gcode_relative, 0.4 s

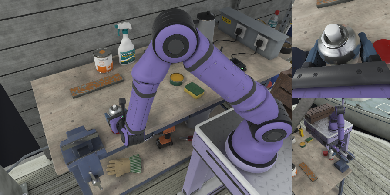R 641 -479 1002, 0 -94 -33, -100 0 0, 66. Camera 831 146 1737, -35 -62 -70, -87 49 0

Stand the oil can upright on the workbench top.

G91 G1 X-0.2 Y-0.8 Z0.5 A0.0 B-0.1 C-0.1 S93.7
